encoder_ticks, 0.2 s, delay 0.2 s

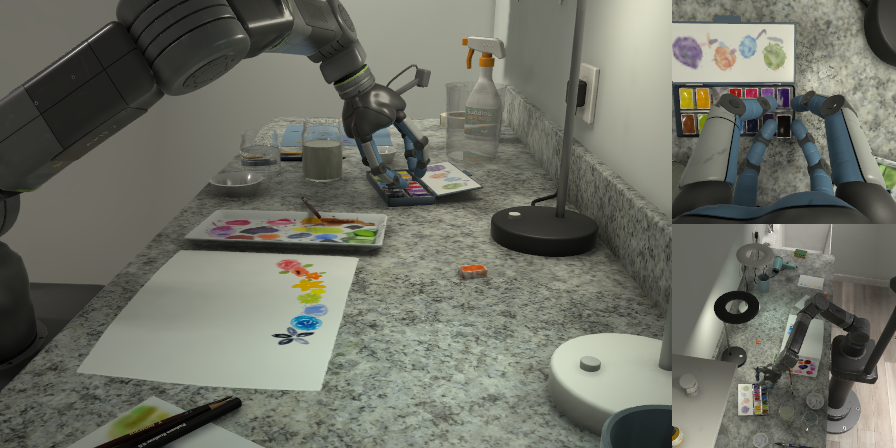R joints 4 56 81 88 96 -73 25, 519 392 51, 49 10 -86, -42 -84 -34, 29, tips 0 -22 146, 22 0 146, 0 23 147, -22 0 146. Camera 502 -658 322, -8 94 -32, 100 9 -1
2097,2681,2968,3049,3139,1214,2338,29,0,-22,146,22,0,146,0,23,147,-22,0,146

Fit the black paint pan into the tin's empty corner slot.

2106,2692,2963,3065,3129,1233,2352,27,0,-22,147,23,0,146,-3,20,145,-19,3,145
